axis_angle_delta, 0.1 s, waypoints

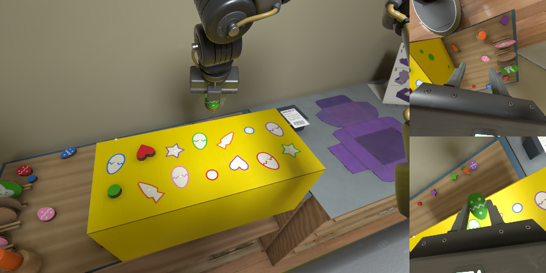R 552 -186 333, 37 -11 -92, -31 -95 -1, 40. L 435 365 349, 0 0 -100, 52 86 0, 53. Base. Head -18 47. Camera 126 -25 674, 65 -21 -73, -31 -95 0

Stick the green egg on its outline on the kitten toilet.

right position: -6.2 5.8 -2.3; rotation: -0.06 0.22 -0.97 4.5; gripper: 3.5
left position: 0.0 0.0 0.0; rotation: -0.24 -0.97 -0.06 0.1
base: 0.0 0.0 0.1
